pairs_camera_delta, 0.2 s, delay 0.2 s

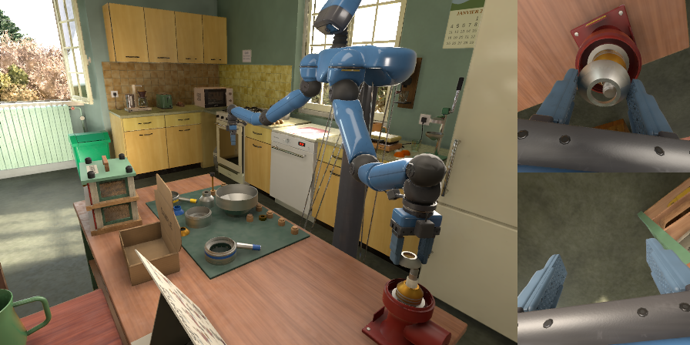R -183 -219 2123, -2 94 33, 14 33 -93, 94. L 367 207 733, -2 95 31, 100 0 6, 59. Base. Camera 1453, 2 -94 -34

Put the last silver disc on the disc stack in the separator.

R: position x=+0 y=+0 z=+0 | L: position x=+11 y=+5 z=-13 rotation rx=+1.7 ry=-0.8 rz=-0.1 grip=-8 | base forward=+0 left=+0 turn_left=+0.0
